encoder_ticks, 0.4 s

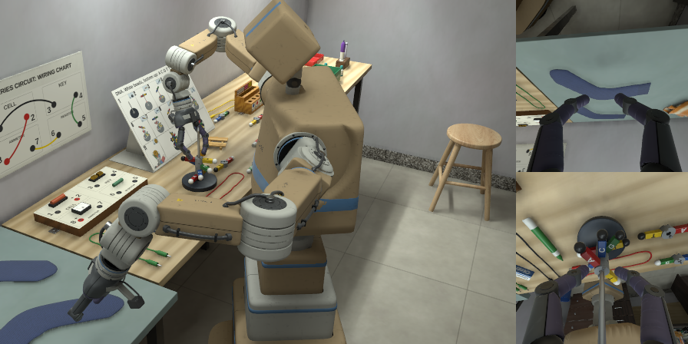R joints 125 56 -124 120 -68 33 -67, 281 -293 108, -26 28 -93, -76 -65 2, 38, tips 0 -28 146, 0 27 146. L joints 125 71 -118 92 -62 15 -6, 474 449 150, 42 -26 -87, 52 85 0, 38, tips 0 27 145, 0 -27 146. Torso joints 420. Base. Camera 228 1270 910, -8 -87 -49, -100 8 3
3467,2684,642,3411,1271,2422,1282,38,0,-28,146,0,27,146,3469,2851,700,3093,1345,2221,1977,38,0,27,145,0,-27,146,420,0,0,2048

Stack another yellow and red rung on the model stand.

3501,2601,637,3214,1198,2530,1146,38,0,-28,146,0,27,146,3403,2648,740,3056,1336,2199,2138,38,0,28,145,0,-28,146,420,0,0,2048
